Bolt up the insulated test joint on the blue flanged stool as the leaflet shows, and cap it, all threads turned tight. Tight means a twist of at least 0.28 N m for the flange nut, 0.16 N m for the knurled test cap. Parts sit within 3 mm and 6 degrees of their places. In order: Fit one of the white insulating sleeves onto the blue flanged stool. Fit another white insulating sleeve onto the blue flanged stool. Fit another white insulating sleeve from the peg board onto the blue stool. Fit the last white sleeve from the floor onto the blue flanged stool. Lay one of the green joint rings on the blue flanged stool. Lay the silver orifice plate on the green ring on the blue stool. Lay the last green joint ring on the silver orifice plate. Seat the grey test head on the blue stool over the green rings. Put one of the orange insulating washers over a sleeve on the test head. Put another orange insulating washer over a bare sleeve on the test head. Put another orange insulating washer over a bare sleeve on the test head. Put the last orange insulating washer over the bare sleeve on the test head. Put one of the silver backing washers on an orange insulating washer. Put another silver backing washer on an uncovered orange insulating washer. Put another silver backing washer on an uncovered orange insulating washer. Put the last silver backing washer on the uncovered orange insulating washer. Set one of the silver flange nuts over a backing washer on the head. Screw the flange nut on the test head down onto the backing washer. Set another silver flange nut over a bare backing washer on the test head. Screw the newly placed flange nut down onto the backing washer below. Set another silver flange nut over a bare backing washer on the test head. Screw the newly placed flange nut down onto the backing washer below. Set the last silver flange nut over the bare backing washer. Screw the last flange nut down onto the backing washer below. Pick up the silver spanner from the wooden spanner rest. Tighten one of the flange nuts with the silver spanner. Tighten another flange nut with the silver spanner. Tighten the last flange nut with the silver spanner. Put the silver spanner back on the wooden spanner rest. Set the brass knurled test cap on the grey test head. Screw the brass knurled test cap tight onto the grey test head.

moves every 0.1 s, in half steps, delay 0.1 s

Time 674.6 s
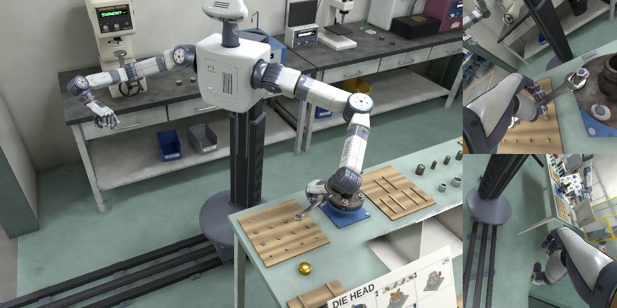C537 R357728595495597475598500481022t516521607i517572608m507544574r490540566l478539560e374697675 L577750496500600500563500422014t515467625i524437625m506438625r490457556l478458551e615675545

hold
hold
hold
hold
L498500499
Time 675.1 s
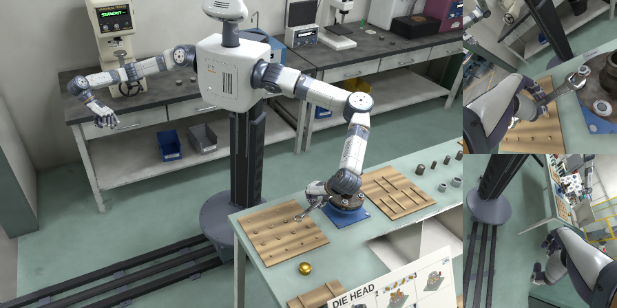C537 R357728595495597475598500481022t516521607i517572608m507544574r490540566l478539560e374697675 L577750495500600500563500422014t515467625i524437625m506438625r490457556l478458551e615675544

hold
hold
hold
L498498504499502502500
L495498506499506502500
L489500513500512500500
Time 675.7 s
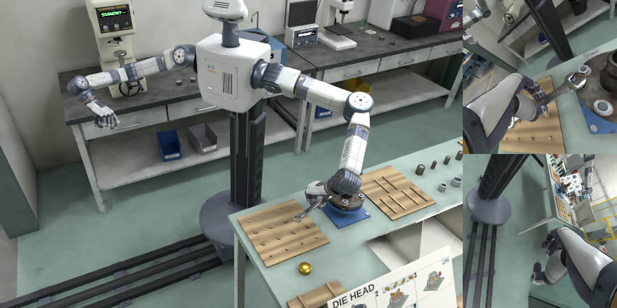C537 R357728595495597475598500481022t516521607i517572608m507544574r490540566l478539560e374697675 L577750495500600500562500422014t515467625i524437625m506438625r490457556l478458551e615675544

L486498515500518500500
L484498519500520500500
L486498520500518500500
L493500519500512500500
L501500516
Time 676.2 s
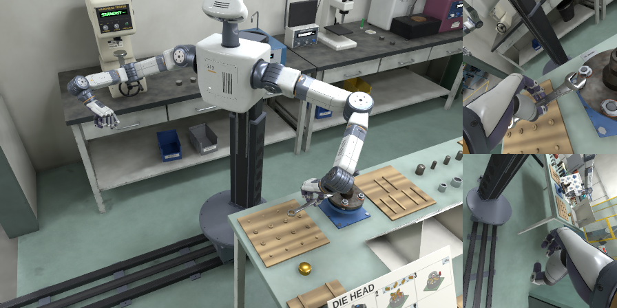C537 R356728595495597475598500481022t516521607i517572608m507544574r490540566l478539560e374697675 L573750499500600500551500414014t515467625i524437625m506438625r490457556l478458551e615675545

L507500512
L509498509
L506498505
hold
hold
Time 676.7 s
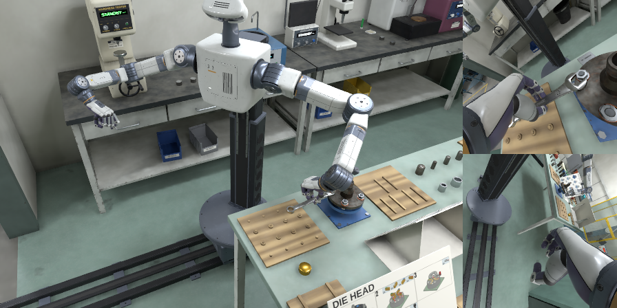C537 R357728595495597475598500481022t516521607i517572608m507544574r490540566l478539560e374697675 L575750502499600500550500413014t515467625i524438625m506438625r490457556l478458551e616678548

hold
L503498504
L505498507
L507500508
L507500508
hold
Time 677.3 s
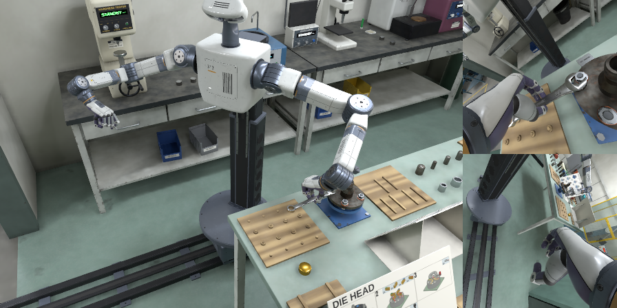C537 R357728595495597475598500481022t516521607i517572608m507544574r490540566l478539560e374697675 L576750503499600500550500413014t515467625i524438625m506438625r490457556l478458551e617680550

hold
hold
L494500513500514500500
L488500521500526500500
L489498519500524500500
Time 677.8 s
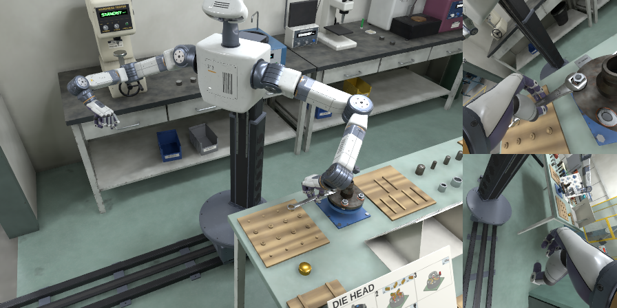C537 R357728595495597475598500481022t516521607i517572608m507544574r490540566l478539560e374697675 L575750505499600500542500409014t515467625i524438625m506438625r490457556l478458551e617680550

hold
L499498502
hold
Lt504478491
L497498505500506500500
L493498514500518500500e500488496
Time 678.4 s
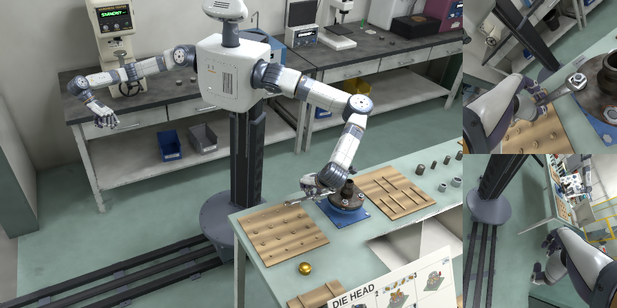C537 R357728595495597475598500481022t516521607i517572608m507544574r490540566l478539560e374697675 L575750507499600500537500407014t515467624i524438625m506438625r490457556l478458551e617680550

L492498516500520500500
hold
L498500504500504500500
hold
hold
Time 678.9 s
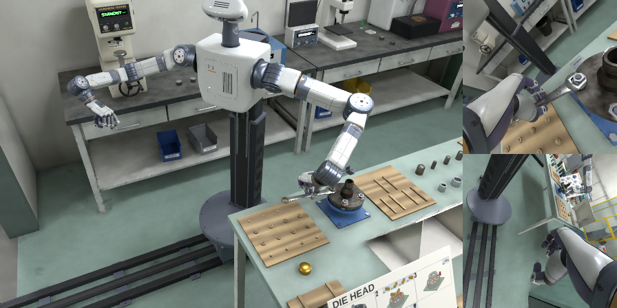C537 R357728595495597475598500480022t516521607i517572608m507544574r490540566l478539560e374697675 L574750509499600500528500404014t515467624i524438625m506438625r490457556l478458551e617678549

L497498510500510500500
L494498517500520500500
L494498517500518500500
hold
hold
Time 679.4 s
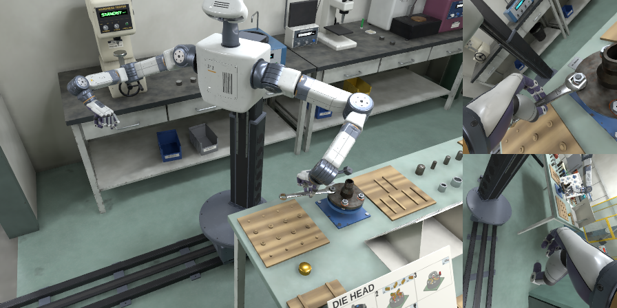C537 R357728595495597475598500481022t516521607i517572608m507544574r490540566l478539560e374697675 L573750511499600500518500402014t515467624i524438625m506438625r490457556l478458551e617678549

hold
L497500510500512500500
L496500518498522499500
L496498518498518499500
L498498508500508500500
hold
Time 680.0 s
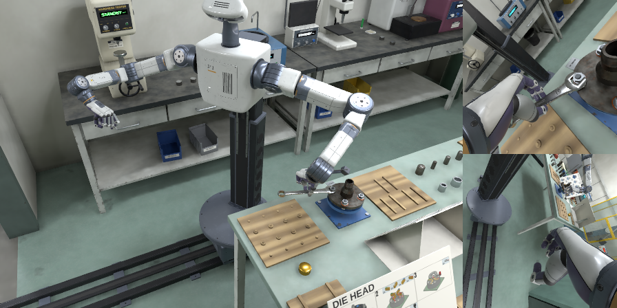C537 R356728595495597475598500481022t516521607i517572608m507544574r490540566l478539560e374697675 L573750514500600499508499400014t515467624i524438625m506438625r490457556l478458551e617678549

hold
hold
L497498510500510500500
L498498519498520499500
L498498519498518499500
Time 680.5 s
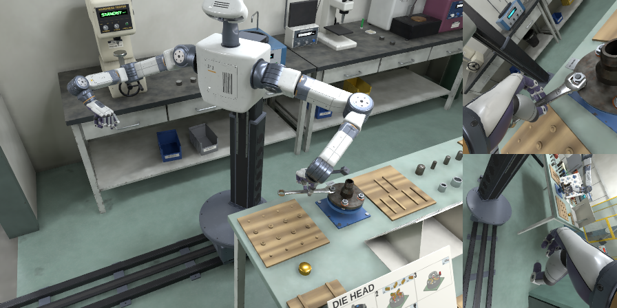C537 R357728595495597475598500481022t516521607i517572608m507544574r490540566l478539560e374697675 L572750515499600500503500400014t515467624i524438625m506438625r490457556l478458551e617678549

hold
hold
hold
L499500511500512500500
L499500520500522500500
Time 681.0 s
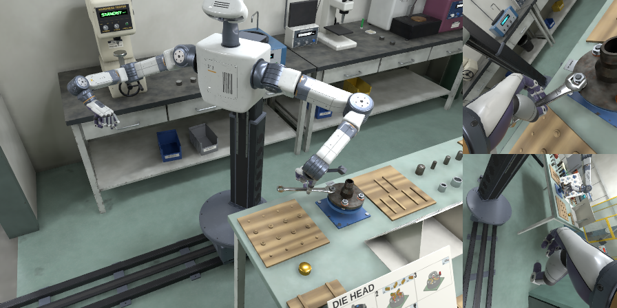C537 R357728595495597475598500481022t516521607i517572608m507544574r490540566l478539560e374697675 L572750516500600499497499400014t515467624i524438625m506438625r490457556l478458551e617679550

L500498518500520500500
hold
L499498502
hold
hold
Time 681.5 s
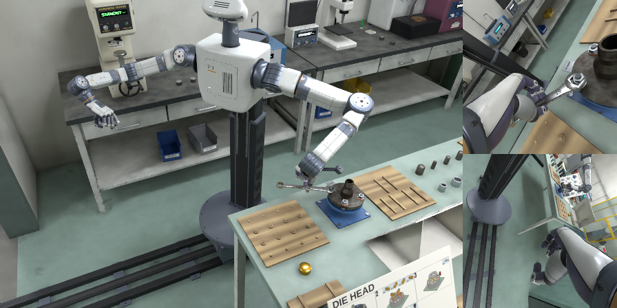C537 R357728595495597475598500481022t516521607i517572608m507544574r490540566l478539560e374697675 L572750519499600500486499401014t515467624i524438625m506438625r490457556l478458551e618679550

L499498511500510500500
L502498519500520500500
L500500518500518500500
hold
hold
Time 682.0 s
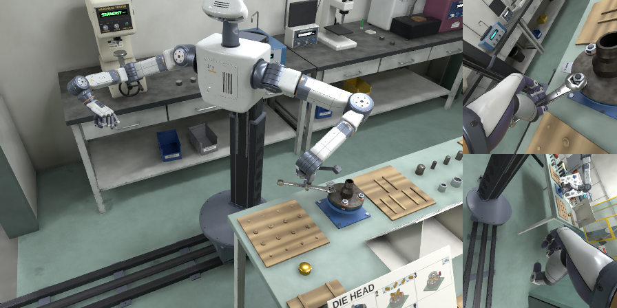C537 R357728595495597475598500481022t516521607i517572608m507544574r490540566l478539560e374697675 L573750521499600500477500403014t516467624i524438625m506438625r490457556l478458551e618679551

L500498500500500500500
hold
hold
L502498510500512500500
L502500519500520500500
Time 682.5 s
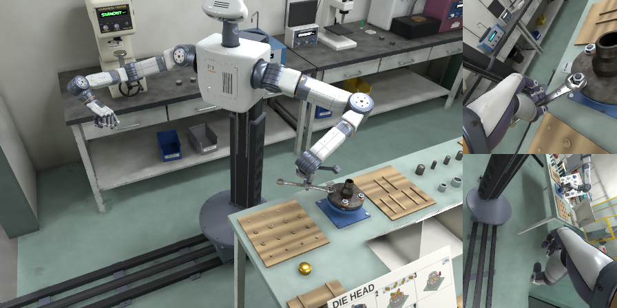C537 R357728595495597475598500480022t516521607i517572608m507544574r490540566l478539560e374697675 L573750522499600500474500403014t516467624i524438625m506438625r490457556l478458551e618679552

L503500517500518500500
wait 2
L499498502
hold
L500498504500502500500
L501498507500506500500
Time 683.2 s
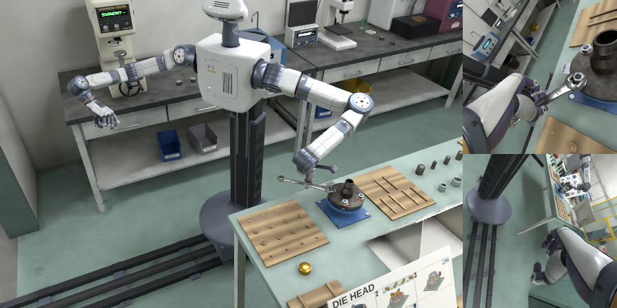C537 R357728595495597475598500481022t516521607i517572608m507544574r490540566l478539560e374697675 L573750524499600500466500406014t516467624i524438625m506438625r490457556l478458551e618680553

L501500507500508500500
L500500504
Lt503478492i498511496
L499498502
hold
hold
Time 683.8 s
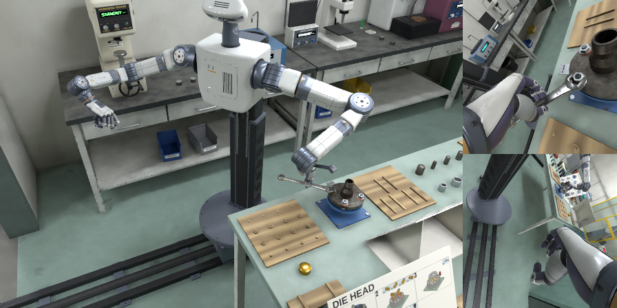C537 R357728595495597475598500481022t516521607i517572608m507544574r490540566l478539560e374697675 L574750525499600500463500407014t516468624i524438625m506438625r490457556l478458551e619680553

L498498499500498500500
L497498496500494500500
L494498495500492500500
L491500496
L488500497498496499500
L490498497498496499500
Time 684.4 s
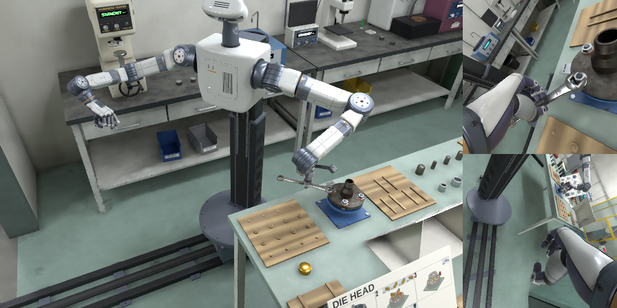C537 R357728595495597475598500481022t516521607i517572608m507544574r490540566l478539560e374697675 L572750524500600500466500406014t515468624i524438625m506438625r490457556l478458551e618679551

hold
L498498499
hold
hold
L489498495500496500500e496484485
L481498489500490500500
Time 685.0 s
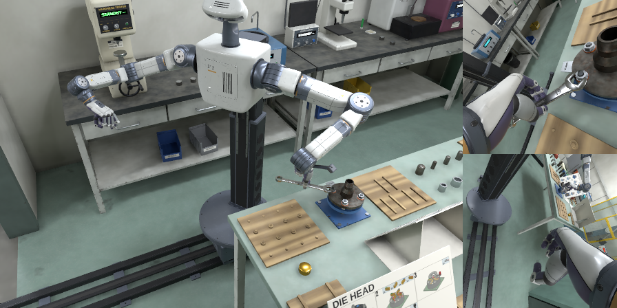C537 R357728595495597475598500481022t516521607i517572608m507544574r490540566l478539560e374697675 L571750524500600499468499405014t515468624i524438625m506438625r490457556l478458551e618678550

L483498476500478500500
L491498467500468500500
L497498461502462501500
L499500460500460500500
L502500459500460500500
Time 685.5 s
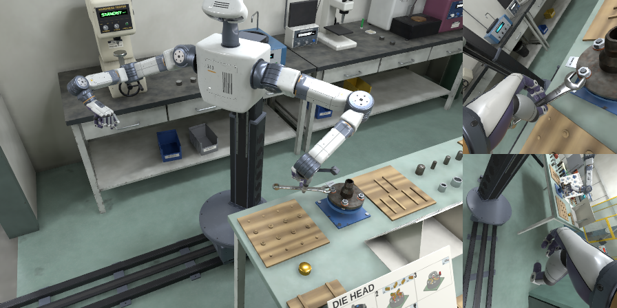C537 R357728595495597475598500481022t516521607i517572608m507544574r490540566l478539560e374697675 L568750516500600500494500400014t516468624i524438625m506438625r490457556l478458551e615673544

L504500460499460502500
L506498461499460502500
L509498462500462500500
L512498461500462500500
L514498462500462500500t502478492
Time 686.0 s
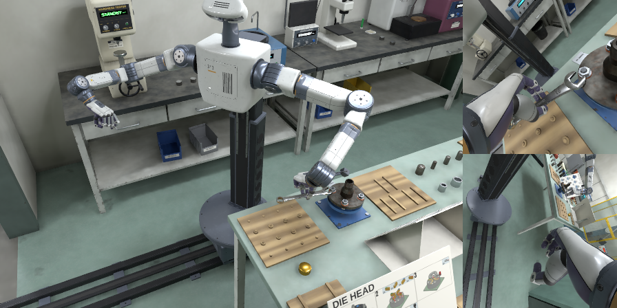C537 R357728595495597475598500480022t516521607i517572608m507544574r490540566l478539560e374697675 L570750506500600500527500404014t516468624i524438625m506438625r490457556l478458551e614672543

L517500464500460500500e503498504
L521500466500462500500e501504503
L523500467498462499500e504506506
L522500468498462499500e505510509
L519500474500468500500e503512508
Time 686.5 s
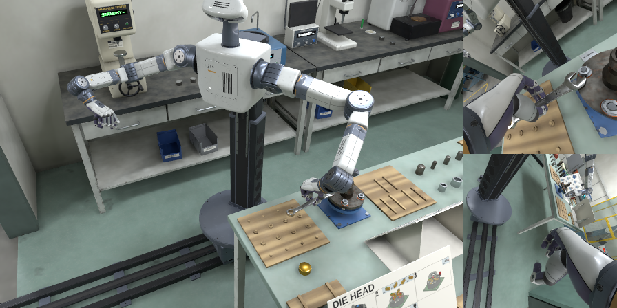C537 R357728595495597475598500480022t516521607i517572608m507544574r490540566l478539560e374697675 L575750498500600500557500418014t515468624i524438625m506438625r490457556l478458551e615673544

L514498480500478500500e502508505
L505498489500488500500
L502500496
hold
hold
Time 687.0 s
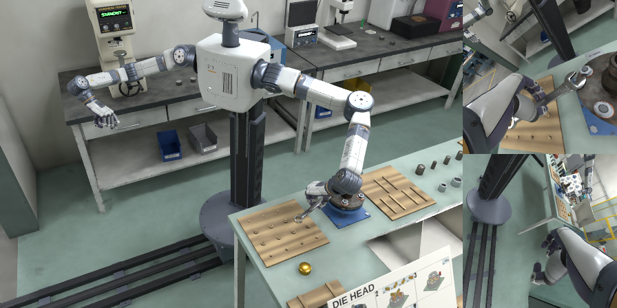C537 R357728595495597475598500480022t516521607i517572608m507544574r490540566l478539560e374697675 L577750495500600500565500424014t515468624i524438625m506438625r490457556l478458551e615673544

hold
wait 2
L503500508500502500500
L504502515
L507502519
L507500512
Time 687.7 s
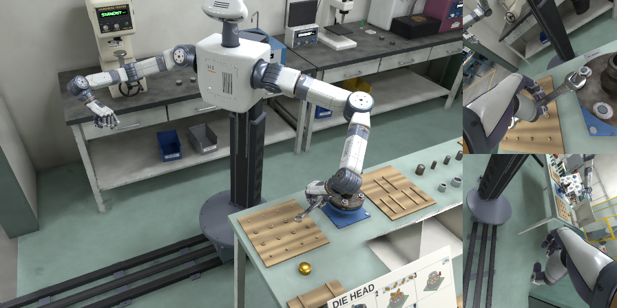C537 R356728595495597475598500481022t516521607i517572608m507544574r490540566l478539560e374697675 L577750497500600500564500424014t515468624i524438625m506438625r490457556l478458551e616676547

L505498507
hold
hold
hold
L502500505
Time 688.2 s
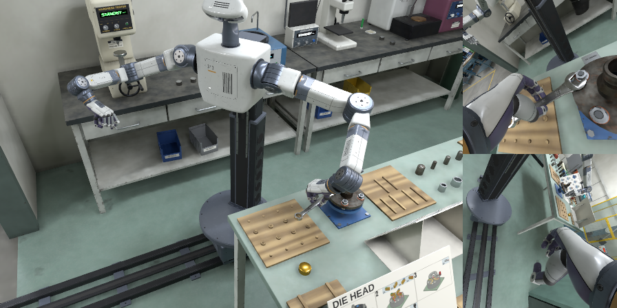C537 R356728595495597475598500481022t516521607i517572608m507544574r490540566l478539560e374697675 L578750498500600500564500424014t515468624i524438625m506438625r490457556l478458551e617678548

L505500509
L506500510
L507498508
L504498506
hold
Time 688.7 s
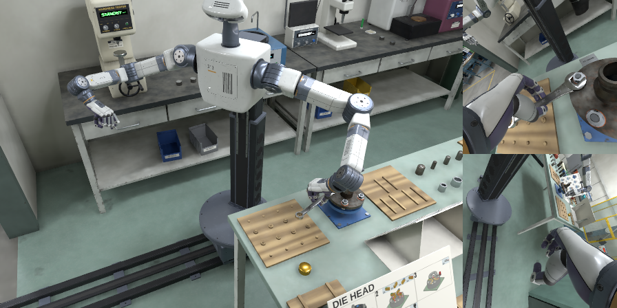C537 R357728595495597475598500481022t516521607i517572608m507544574r490540566l478539560e374697675 L579750500500600500564500424014t515467624i524438625m506438625r490457556l478458551e618680551

hold
hold
L491498509500514500500
L485498517500526500500
L486498515500524500500
hold
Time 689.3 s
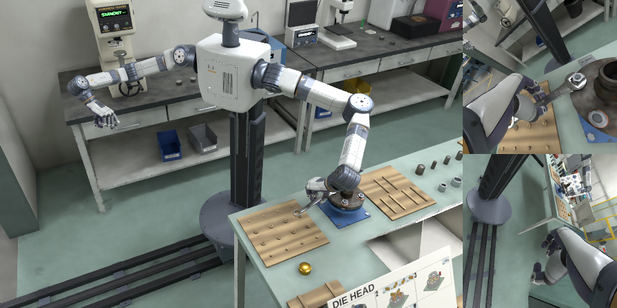C537 R357728595495597475598500481022t516521607i517572608m507544574r490540566l478539560e374697675 L578750501500600500558500418014t515468624i524438625m506438625r490457556l478458551e617679550

hold
hold
L493500510500512500500
L488500516500522500500
L489498514500520500500
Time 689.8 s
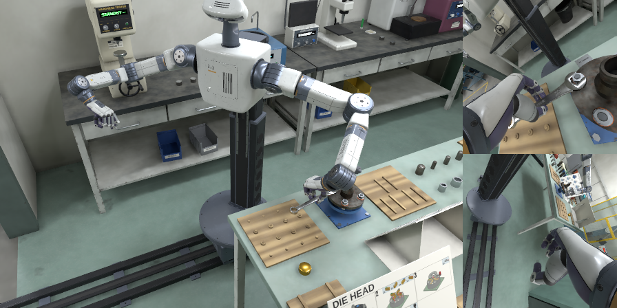C537 R357728595495597475598500481022t516521607i517572608m507544574r490540566l478539560e374697675 L576750504500600500548500412014t515468624i524438625m506438625r490457556l478458551e617678549

L495498506
hold
hold
L493498510500510500500
L490498517500520500500
L490498515500518500500
